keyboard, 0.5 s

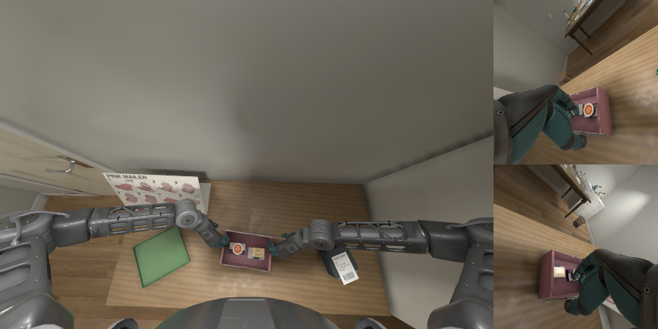R 139 770 -51, -20 95 26, -70 5 -72, 43, tips 15 18 124, 21 76 126, 4 76 125, -13 77 122. L -120 771 -16, 25 95 18, -45 -5 89, 42, tips 15 -19 124, 21 -75 126, 4 -76 125, -12 -77 121. Base. Head 0 69. Camera 950, 0 93 36, 100 0 0

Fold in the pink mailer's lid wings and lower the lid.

R> d4 s9 i1 e5 l1 x17 thumb 0 6 0 index 0 -9 0 middle 0 -9 0 ring 0 -9 0 L> a6 f1 s9 i1 q5 x15 thumb 0 -3 0 index 0 9 0 middle 0 8 0 ring 0 9 0
